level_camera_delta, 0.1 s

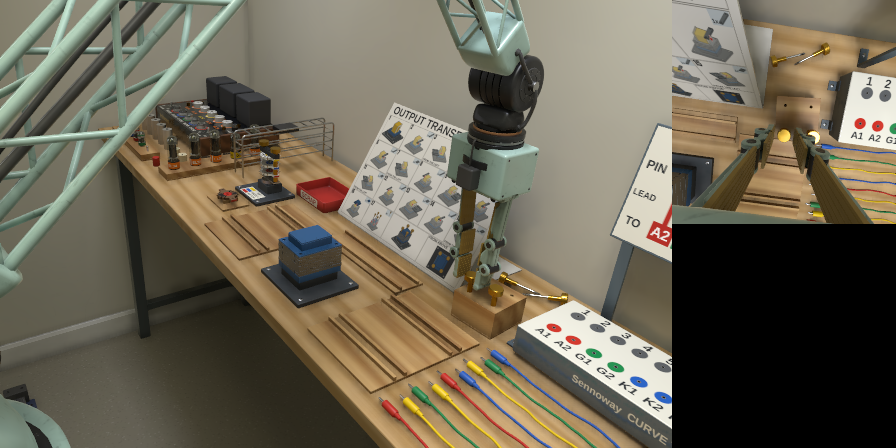R 269 537 913, 0 100 0, 56 0 -83, 37. Camera 639, 2 45 89, 100 -5 0

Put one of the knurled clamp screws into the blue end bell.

R500502500501500499481
